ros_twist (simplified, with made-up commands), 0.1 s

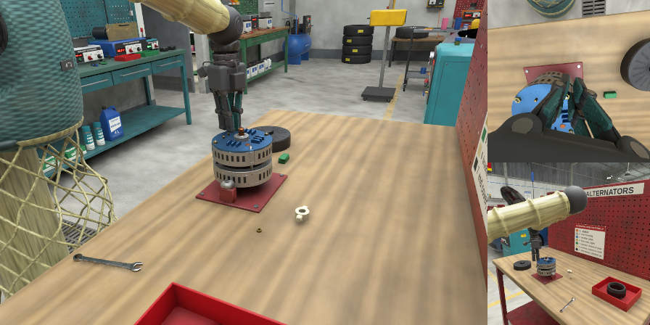R 681 -135 149, 0 -1 -100, 69 73 -1, 9. Camera 802 -955 424, -10 90 -42, 100 9 -4

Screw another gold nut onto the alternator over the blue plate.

twist: {linear: {x: 0.023, y: 0.012, z: 0.000}, angular: {x: 0.01, y: -0.01, z: -1.97}}
gripper: {position: 0.006}
